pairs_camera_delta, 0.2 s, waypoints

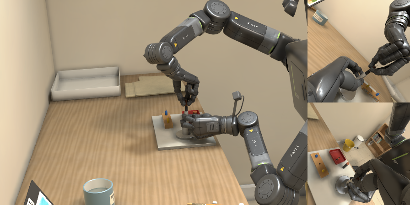R 109 -3 1774, 6 94 34, 85 -23 48, 0, tips 15 39 124, 23 53 125, 6 55 125, -10 42 56, -22 42 51. L 117 53 1788, -55 -16 82, 83 -23 51, 6, tips 15 -35 124, 24 -56 126, 5 -57 125, -10 -43 56, -22 -42 51. Base. Camera 741, -6 -94 -34

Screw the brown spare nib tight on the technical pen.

R: position x=+0 y=+0 z=+1 rotation rx=+1.0 ry=+14.0 rz=+5.0 grip=-1 thumb thumb_x=+0 thumb_y=+1 thumb_z=-1 index index_x=+0 index_y=-1 index_z=-1 middle middle_x=+0 middle_y=-1 middle_z=-1 ring ring_x=+0 ring_y=+1 ring_z=+0 little little_x=+0 little_y=+0 little_z=+0 | L: position x=+0 y=+0 z=+1 rotation rx=-0.1 ry=+0.0 rz=+0.0 grip=-6 thumb thumb_x=+2 thumb_y=-21 thumb_z=-8 index index_x=-3 index_y=+13 index_z=-5 middle middle_x=+0 middle_y=+9 middle_z=-4 ring ring_x=+0 ring_y=+1 ring_z=+0 little little_x=+1 little_y=+1 little_z=+1 | base forward=+0 left=+0 turn_left=+0.0
